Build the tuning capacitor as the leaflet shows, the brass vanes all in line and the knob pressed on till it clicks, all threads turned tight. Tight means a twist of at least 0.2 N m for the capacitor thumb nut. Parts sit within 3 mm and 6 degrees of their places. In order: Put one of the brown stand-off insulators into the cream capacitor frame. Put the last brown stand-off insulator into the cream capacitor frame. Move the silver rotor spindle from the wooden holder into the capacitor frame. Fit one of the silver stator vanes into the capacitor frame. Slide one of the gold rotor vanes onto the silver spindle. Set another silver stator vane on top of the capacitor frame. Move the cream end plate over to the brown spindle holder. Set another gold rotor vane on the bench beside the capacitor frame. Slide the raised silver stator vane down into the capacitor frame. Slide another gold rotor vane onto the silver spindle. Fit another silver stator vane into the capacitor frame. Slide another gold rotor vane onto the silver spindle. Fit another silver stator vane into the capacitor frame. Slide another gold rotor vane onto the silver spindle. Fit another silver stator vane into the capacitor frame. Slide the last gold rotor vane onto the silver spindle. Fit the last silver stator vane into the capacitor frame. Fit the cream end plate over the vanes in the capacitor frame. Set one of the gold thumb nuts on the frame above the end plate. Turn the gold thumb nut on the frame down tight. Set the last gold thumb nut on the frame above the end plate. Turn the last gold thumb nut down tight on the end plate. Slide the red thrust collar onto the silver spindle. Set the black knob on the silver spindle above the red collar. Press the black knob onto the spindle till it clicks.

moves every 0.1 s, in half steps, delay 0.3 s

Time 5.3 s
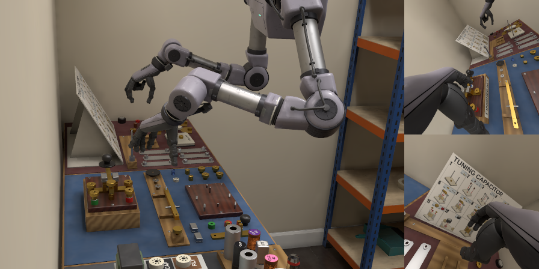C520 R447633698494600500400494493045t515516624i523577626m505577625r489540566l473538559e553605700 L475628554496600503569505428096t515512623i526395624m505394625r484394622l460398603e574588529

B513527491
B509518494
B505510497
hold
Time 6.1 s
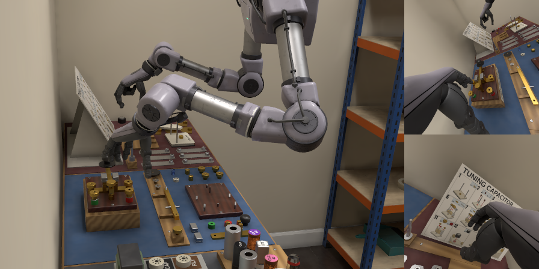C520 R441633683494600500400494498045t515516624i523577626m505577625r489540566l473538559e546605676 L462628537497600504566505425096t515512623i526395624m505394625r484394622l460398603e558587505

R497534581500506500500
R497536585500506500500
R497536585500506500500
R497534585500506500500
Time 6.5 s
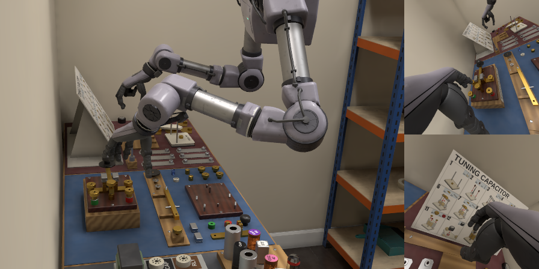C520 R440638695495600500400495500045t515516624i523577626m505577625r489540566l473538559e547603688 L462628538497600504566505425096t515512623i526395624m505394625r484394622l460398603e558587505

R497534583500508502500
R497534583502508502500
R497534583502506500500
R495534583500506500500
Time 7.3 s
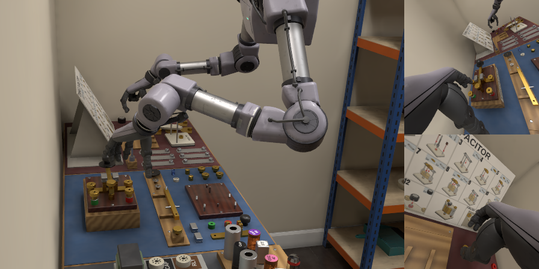C520 R439653729495600500401495509045t515516624i523577626m505577625r489540566l473538559e545592715 L462628538497600504566505425096t515512623i526395624m505394625r484394622l460398603e558587505

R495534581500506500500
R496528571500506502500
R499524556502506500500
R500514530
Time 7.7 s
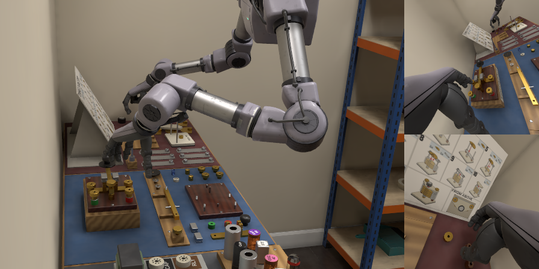C520 R438661748495600500401495514045t515516624i523577626m505577625r489540566l473538559e537589719 L462628538497600504566505425096t515512623i526395624m505394625r484394622l460398603e558587505

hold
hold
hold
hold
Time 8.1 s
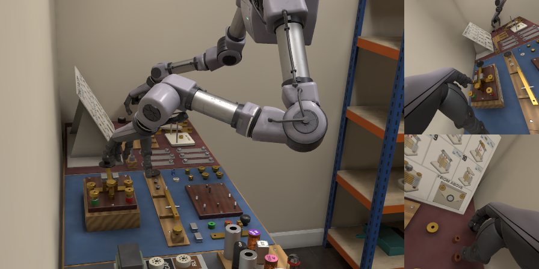C520 R438665760495600501402495517045t515516624i523577626m505577625r489540566l473538559e529587720 L462628538497600504566505425096t515512623i526395624m505394625r484394622l460398603e558587505

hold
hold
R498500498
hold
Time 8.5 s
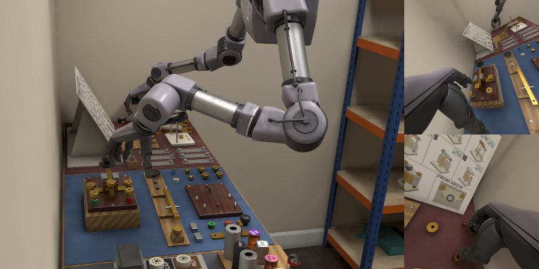C520 R438665760495600501402495517045t515516624i523577626m505577625r489540566l473538559e529587720 L462628538497600504566505425096t515512623i526395624m505394625r484394622l460398603e558587505

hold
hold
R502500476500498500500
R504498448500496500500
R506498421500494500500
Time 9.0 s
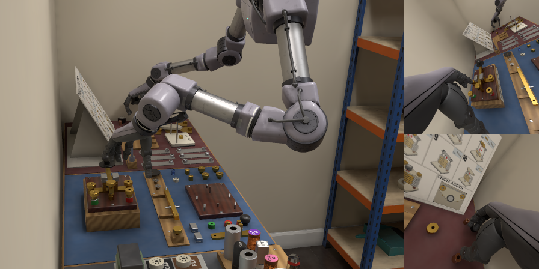C520 R437665760495600501402495517045t515516624i523577626m505577625r489540566l473538559e529587720 L462628538497600504566505425096t515512623i526395624m505394625r484394622l460398603e558587505

R506496407500492500500
R506496401500492500500
R506498401498492500500
R504498401498490500500
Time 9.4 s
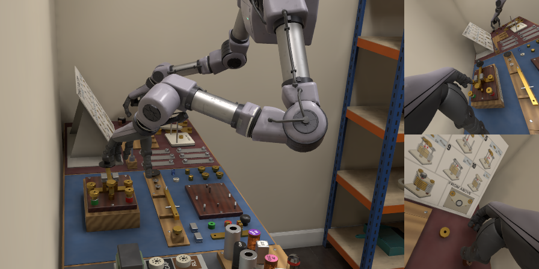C520 R438665749495600501401495515045t515516624i523577626m505577625r489540566l473538559e535590717 L462628538497600504566505425096t515512623i526395624m505394625r484394622l460398603e558588505

R504496397500490500500
R506496399500492500500
R506496399498492500500
R504496401498492500500
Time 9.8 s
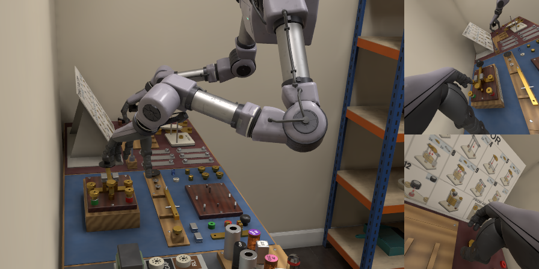C520 R439664727495600501400495508045t515516624i523577626m505577625r489540566l473538559e542596708 L462628538497600504566505425096t515512623i526395624m505394625r484394622l460398603e558588505

R504496401500490500500
R506498421500492500500
R503498444
R502498472498498500500
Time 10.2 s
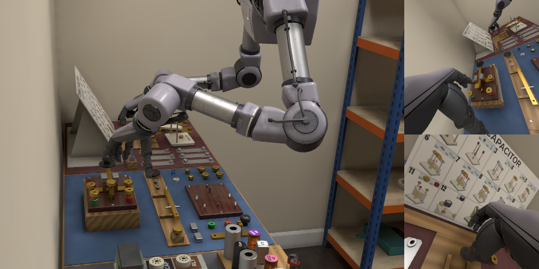C520 R440663705495600500400495502045t515516624i523577626m505577625r489540566l473538559e546602693 L462628538497600504566505425096t515512623i526395624m505394625r484394622l460398603e558588505

hold
R500500502
hold
B501500499
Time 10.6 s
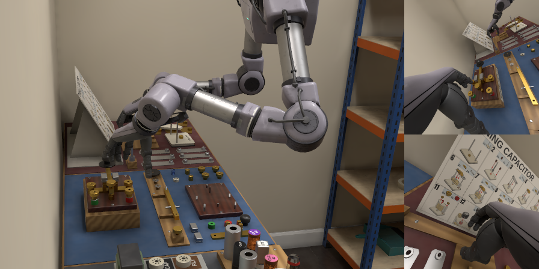C520 R441663692495600500400495498045t515516624i523577626m505577625r489540566l473538559e547604682 L462628538497600504566505425096t515512623i526395624m505394625r484394622l460398603e558588505

B505498489
B512494472
B519489455
B523486447
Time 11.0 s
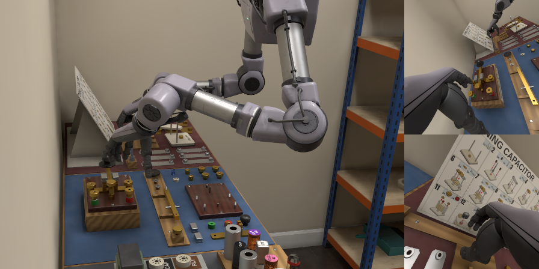C520 R441663692495600500400495498045t515516624i523577626m505577625r489540566l473538559e547604682 L462628538497600504566505425096t515512623i526395624m505394625r484394622l460398603e557587505

B522486449
B517490460
B509495478
hold
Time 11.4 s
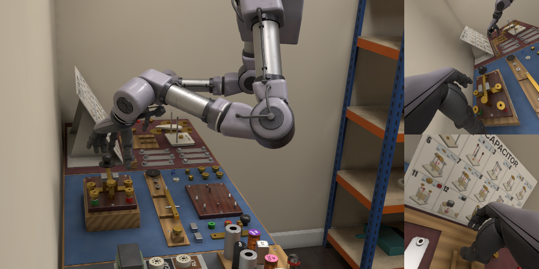C520 R443663705495600500400495508045t515516624i523577626m505577625r489540566l473538559e548604687 L449628550497600504558505419096t515512623i526395624m505394625r484394622l460398603e537588509

hold
hold
hold
hold
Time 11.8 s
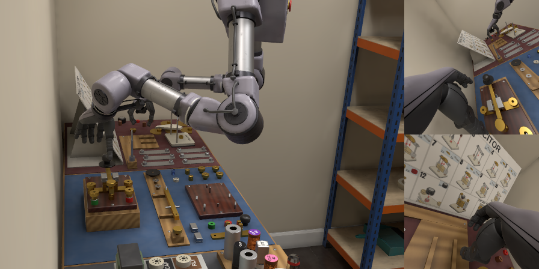C520 R447662720495600501402494518045t515516624i523577626m505577625r489540566l473538559e549604690 L437628565498600504549505413096t515512623i526395624m505394625r484394622l460398603e524588514

hold
R486502521502500500500
R472502546504500500500
R459500564506500500500
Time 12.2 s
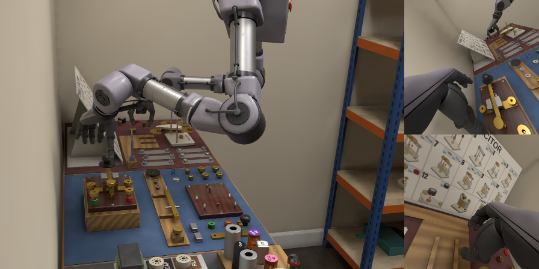C520 R447662719495600501402495518045t515516624i523577626m505577625r489540566l473538559e549604690 L438628564497600504550505413096t515512623i526395624m505394625r484394622l460398603e525587513

R456504570506500498500
R454504572508500497500
R454502574508500499500
R454504574508500499500
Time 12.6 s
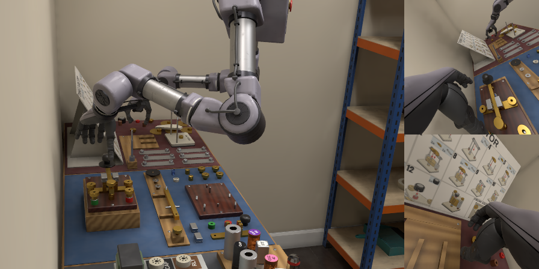C520 R442663728495600503402494517045t515516624i523577626m505577625r489540566l473538559e543604695 L438628564497600504550505413096t515512623i526395624m505394625r484394622l460398603e525587513

R454504572508500499500
R454504572508500499500
R456504570508500499500
R461502563506502500500
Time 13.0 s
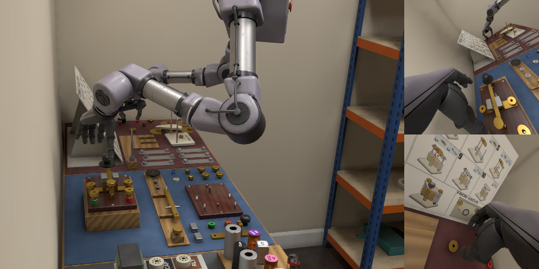C520 R432664745496600508402495517045t515516624i523577626m505577625r489540566l473538559e529600704 L438628564497600504550505413096t515512623i526395624m505394625r484394622l460398603e525587513

R470502549506502500500
R484502525504500500500
hold
hold
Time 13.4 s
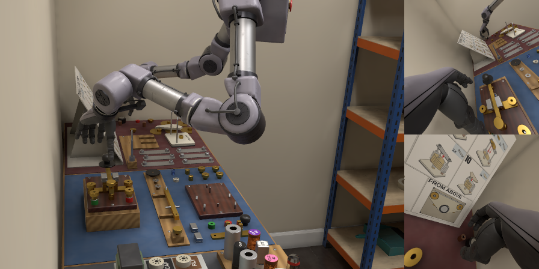C520 R422665760497599513402495517045t515516624i523577626m505577625r489540566l473538559e512594710 L437628564497600504550505413096t515512623i526395624m505394625r484394622l460398603e525587513

hold
hold
R499520488t500502500i500497499m500499500
R500540478t500506500i499494499m500495500
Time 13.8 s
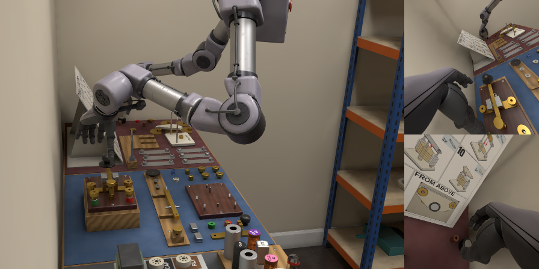C520 R420665763497599515402495517045t515516624i523577626m505577625r489540566l473538559e508591711 L438628564497600504550505413096t515512623i526395624m505394625r484394622l460398603e525588513

R500548480t500509500i499491500m500492500
R499544492t500511500i499490500m500489500
R498524498t500510500i499490500m500489500
R500506500t500510500i499489500m500489500
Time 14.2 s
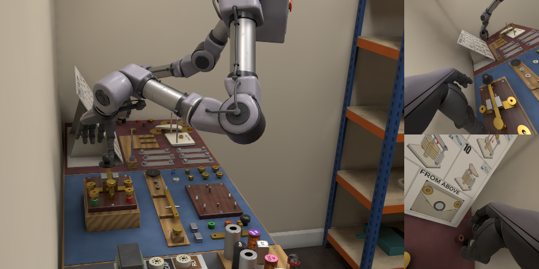C520 R420668762497599514402495517044t515517624i523575625m505576625r489540566l473538559e506592709 L438628564497600504550505413096t515512623i526395624m505394625r484394622l460398603e525588513

Rt500509500i500496500m500495500
Rt500502500i500496500m500495500
Rt500498500i500499500m500499500
Rt501507497i500494498m500494497r500500499l500500499
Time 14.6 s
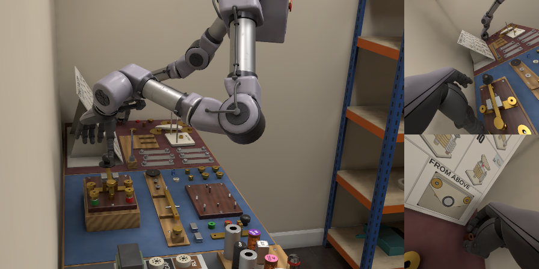C520 R420675760497599515402495517017t515530624i522562625m505562625r489540566l473538559e502590708 L437628564497600504550505413096t515512623i526395624m505394625r484394622l460398603e525588513

Rt502519493i499490496m500491495r500500497l500500497
hold
Rr500500497
Rt501516494m500492497r500500497l500500498
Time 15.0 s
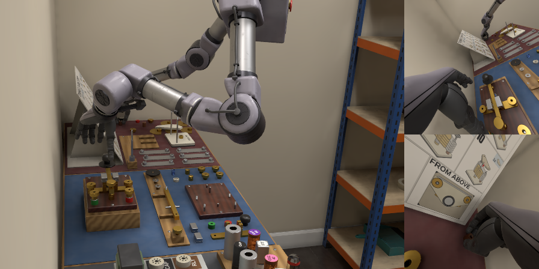C520 R420675760497599515402495517011t515533624i521558625m505559625r489540566l473538559e502590708 L437628564497600504550505413096t515512623i526395624m505394625r484394622l460398603e525587513

R500496500l500500498
R504472498r500500497l500500498
R511446491r500500497l500500498
R534436473t501517494i499491497m500491496l500501498
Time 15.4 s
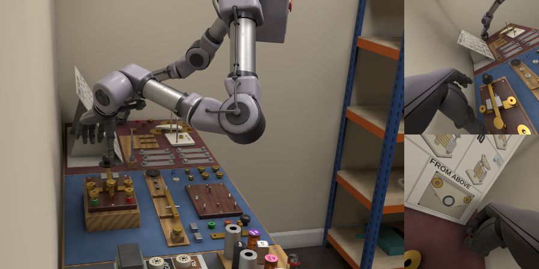C520 R420675760497599515402495517007t516535623i521557624m505558624r489541562l473538556e502590708 L438628564497600504550505413096t515512623i526395624m505394625r484394622l460398603e525587513

R552436454t502521492i499489496m500489495r500501497l500501498
R569446440t502523490i499488495m500488494l500501498
R577454433
R579458431r500501499l500501499
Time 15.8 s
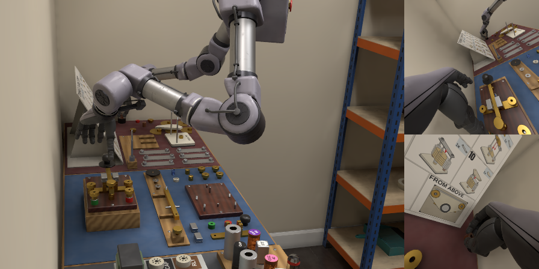C520 R423665757497599515402495517007t516535623i521557624m505558625r488541559l473538554e515596708 L437628564497600505550505413096t515512623i526395624m505394625r484394622l460398603e525587513

R579460431
R581460431
R579462431
R581464431
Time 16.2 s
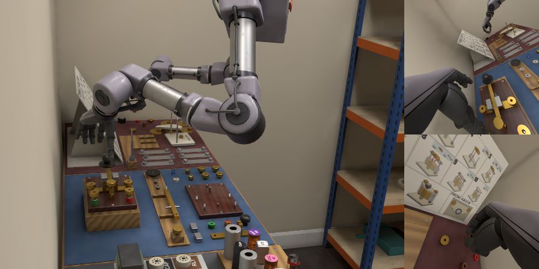C520 R437655745497599515402494517006t516536623i521557624m505558625r488542557l472539552e540601704 L438628564498600504550505413096t515512623i526395624m505394625r484394622l460398603e525587513

R577468433t502521491r500501500l500501499
R577476433
R573484436
R571494438
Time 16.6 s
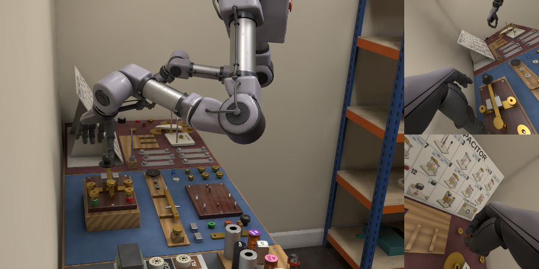C520 R456645728497599515402494517006t516536623i521557624m505558625r488542556l472540551e560601697 L438628564498600504550505413096t515512623i526395624m505394625r484394622l460398603e525587513

R567502442
R554508451
R539510465
R524508480
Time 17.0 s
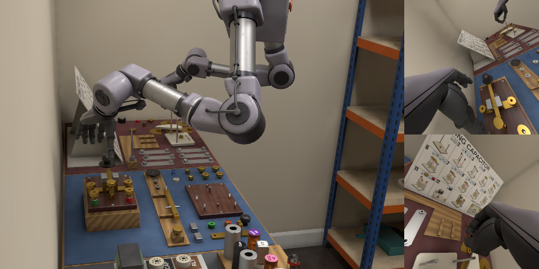C520 R471641716497599515402494517006t516536623i521556624m505558625r488543556l472541550e576598683 L438628564498600504550505413096t515512623i526395624m505394625r484394622l460398603e525588513

R513504491
R506502496
hold
hold
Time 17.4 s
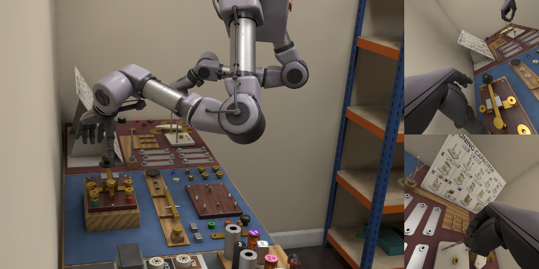C520 R482643706497599515402495517006t516536623i521556624m505558625r488543556l472541550e583594670 L438628564497600504550505413096t515512623i526395624m505394625r484394622l460398603e525588513

hold
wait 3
R500504500
R502510500
R502514500
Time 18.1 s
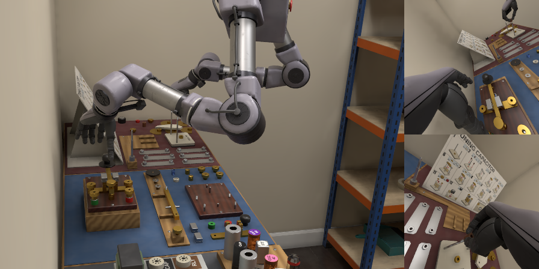C520 R483643706497599515402495517006t516536623i521556624m505558625r488543556l472541550e584594669 L438628564497600504550505413096t515512623i526395624m505394625r484394622l460398603e525587513

R502516500
R500510500
hold
hold
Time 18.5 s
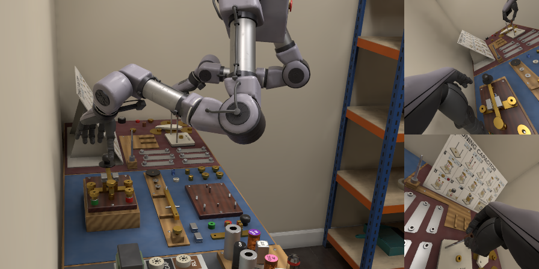C520 R483645706497599515402495517006t516536623i521556624m505558625r488543556l472541550e584594669 L438628564497600504550505413096t515512623i526395624m505394625r484394622l460398603e525587513

R500528500
R500556500t501521491
R500568500
R500574500
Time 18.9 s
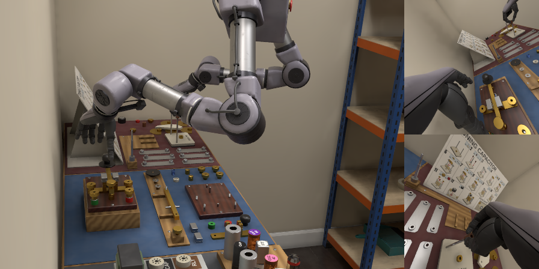C520 R483646706497599515402495517006t516536623i521556624m505558625r488543556l472541550e584594669 L438628564497600504550505413096t515512623i526395624m505394625r484394622l460398603e525587513

R500572500
R500564500
R500542500
R500520500
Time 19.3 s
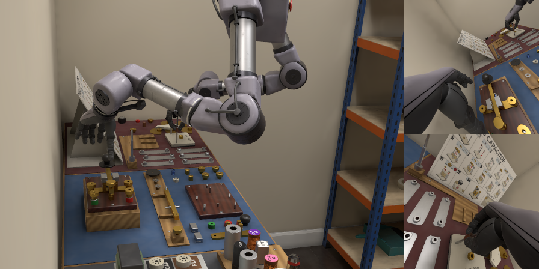C520 R483663706497599515402495517006t515536623i521556624m505558625r488543556l472541550e582595670 L438628564497600504550505413096t515512623i526395624m505394625r484394622l460398603e525588513

R500508500
hold
hold
Rt501512496i500494498m500494497
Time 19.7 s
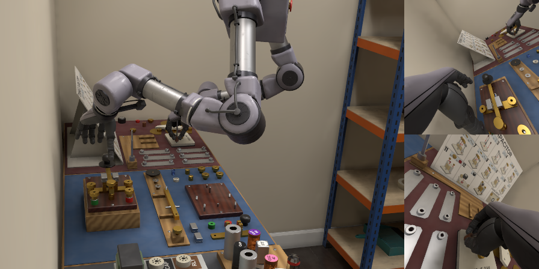C520 R483671706497599515402495517006t515535623i521556624m505558625r488543556l472541550e579596670 L438628564497600504550505413096t515512623i526395624m505394625r484394622l460398603e525587513

Rt500499500i500499500m500499500
Ri500501500m500501500
hold
Rt500501500i500501500m500501500
Rt500500499i500501500m500501500
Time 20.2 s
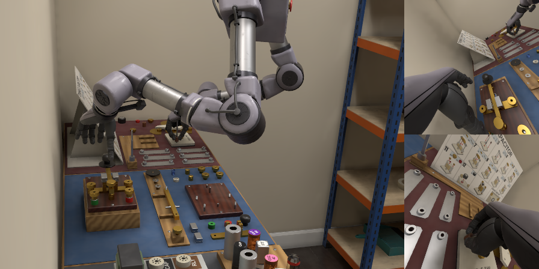C520 R483671706497599515402495517008t515534623i521557624m505558625r488543556l472541550e579596670 L437628564497600504550505413096t515512623i526395624m505394625r484394622l460398603e525588513

Rt500496500i501506500m500505500
Rt500493500i501509500m500508500r500498504l500498504
Rt500494501m500506500r500497507l501497505
Rt500497501i500504501l500499505
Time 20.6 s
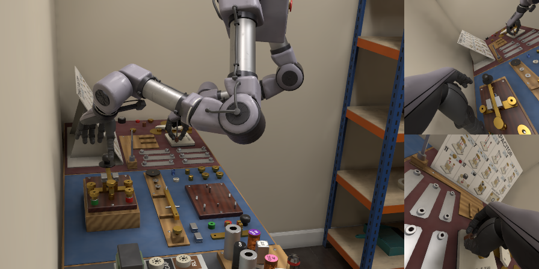C520 R483671706497599515402495517011t515533623i521558625m505560625r488543556l472541550e579596670 L437628564497600504550505413096t515512623i526395624m505394625r484394622l460398603e525587513

Rr500499505l500499505
Rr500500504l500499504
hold
hold
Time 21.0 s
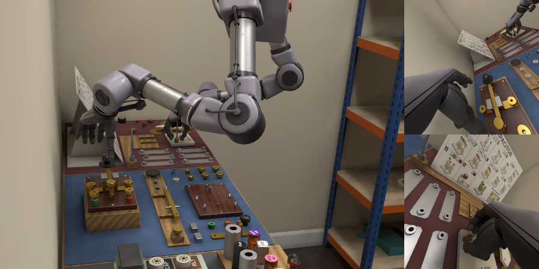C520 R483671706497599515402495517025t515527624i522567625m505567625r489540562l473538555e579596670 L437628564497600504550505413096t515512623i526395624m505394625r484394622l460398603e525587513

Rl500500501
hold
R502500502
hold
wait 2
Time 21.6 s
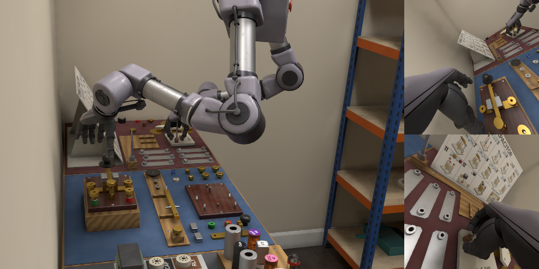C520 R483671706497599515402495517025t515527624i522567625m505567625r489540566l473537559e579596670 L437628564497600504550505413096t515512623i526395624m505394625r484394622l460398603e525587513

R500472500t500496500i500504500m500503500
R500444500t500493500i501507500m500507500
R502420500t500490500i501510500m500510500
R500402502
